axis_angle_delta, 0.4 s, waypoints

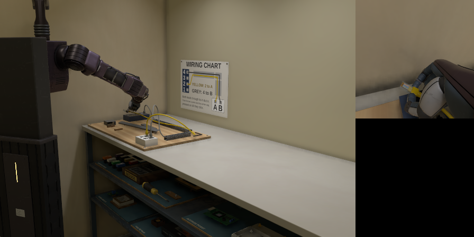R 617 -102 906, -16 52 -84, 95 30 0, 4, tips 14 25 91, 16 45 92, 5 38 52, -9 37 46, -19 36 42. Base. Camera -1242 -1100 1287, 92 33 -20, 34 -94 0

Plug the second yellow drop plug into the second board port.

position: -0.3 -0.4 0.1; rotation: -0.53 -0.29 0.79 17.4; gripper: 0.0; thumb: 0.2 1.5 -0.8; index: 0.3 -1.4 -0.9; middle: 0.0 0.0 0.0; ring: 0.0 0.0 0.0; little: 0.0 0.0 0.1
base: 0.0 0.0 0.0
